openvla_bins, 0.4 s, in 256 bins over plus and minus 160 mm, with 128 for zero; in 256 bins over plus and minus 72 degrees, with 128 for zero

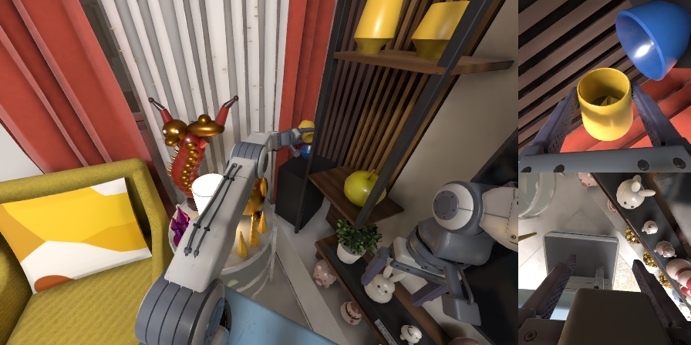R 270 239 374, 0 79 61, 91 25 -32, 80. L 246 -183 895, 77 -20 60, -43 53 73, 70. Camera 1317, 0 -79 -61

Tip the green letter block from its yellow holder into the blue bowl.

128 128 128 128 128 128 255 131 135 126 148 123 144 191
